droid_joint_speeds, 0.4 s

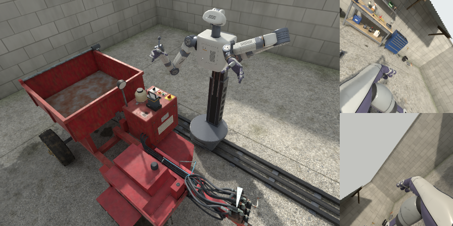R joints 14 25 25 134 -103 58 -114, 472 -226 1347, 30 95 9, 93 -31 19, 96, tips 15 -12 123, 21 106 124, 4 106 125, -13 107 122, -28 104 102. L joints -6 128 27 141 -123 95 19, 471 370 1391, 97 11 -23, 15 -98 16, 96, tips 15 12 123, 21 -106 124, 4 -106 125, -13 -107 122, -28 -104 102. Torso joints 809. Base. Camera 1473 788 2092, -52 -50 -69, -65 76 -6

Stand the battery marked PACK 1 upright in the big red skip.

[0.01, 0.00, -0.01, 0.01, -0.02, 0.00, 0.01, 0.00, 0.000, 0.000, 0.000, 0.000, 0.000, 0.000, 0.000, 0.000, 0.000, 0.000, 0.000, 0.000, 0.000, 0.000, 0.000, 0.01, -0.02, -0.02, 0.00, -0.01, 0.00, -0.01, 0.00, 0.000, 0.000, 0.000, 0.000, 0.000, 0.000, 0.000, 0.000, 0.000, 0.000, 0.000, 0.000, 0.000, 0.000, 0.000, 0.000, 0.000, -0.151, 0.025]
